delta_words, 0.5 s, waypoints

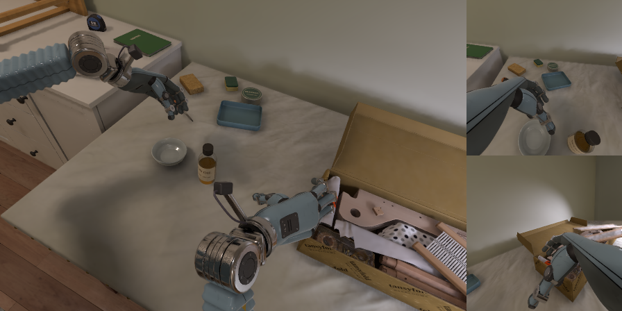R 159 455 309, -10 66 74, 97 -10 22, 108, tips 16 23 126, 25 155 127, 7 155 127, -11 156 122, -28 156 103. L -113 468 564, 55 70 -46, -27 -37 -89, 60, tips 16 -51 128, 25 -127 127, 6 -127 127, -11 -128 122, -27 -131 106. Camera 643, 7 75 66, 100 -9 0

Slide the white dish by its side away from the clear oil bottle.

R right 0 tipaway 0 L right 44 down 63 away 4 tipnear 5 cw 11 tipleft 2 close 1t500499500i500500500m500499500r500500500l500500500
